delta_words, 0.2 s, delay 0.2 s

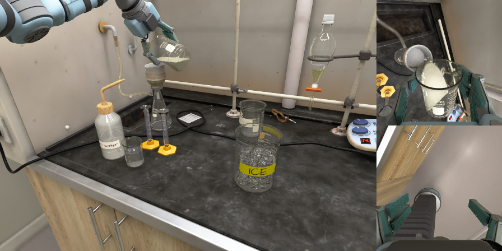R 263 194 -161, 0 100 0, 16 0 -99, 120. L -84 125 776, 38 78 50, 62 -61 50, 79. Camera 400, -2 46 89, 100 5 0

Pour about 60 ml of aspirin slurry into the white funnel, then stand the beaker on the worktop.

R near 1 L left 2 up 3 away 1 tipnear 3 tipright 4 close 13
